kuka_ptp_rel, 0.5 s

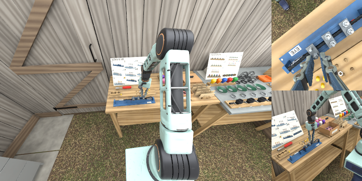R joints 7 41 8 100 -8 39 27, 542 -12 84, 1 0 -100, 38 93 0, 18. Torso joints 439. Base. Camera -1 126 725, 68 -8 -73, -12 -99 0

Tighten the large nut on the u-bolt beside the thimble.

PTP_REL {A1 9.44, A2 1.87, A3 13.54, A4 0.21, A5 -13.81, A6 1.69, A7 -46.68}
